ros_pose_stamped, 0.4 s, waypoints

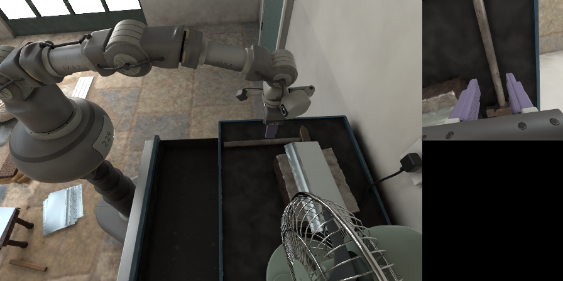R 724 -39 1059, 1 1 -100, 2 100 1, 44. Camera 594 -489 1647, -7 57 -82, 100 1 -8
pose: {position: {x: 0.7235, y: -0.0393, z: 1.0588}, orientation: {x: 0.010, y: 1.000, z: 0.005, w: 0.006}}
gripper: {position: 0.0441}

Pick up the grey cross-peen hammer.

pose: {position: {x: 0.7216, y: -0.0352, z: 1.0300}, orientation: {x: -0.004, y: 1.000, z: 0.003, w: 0.000}}
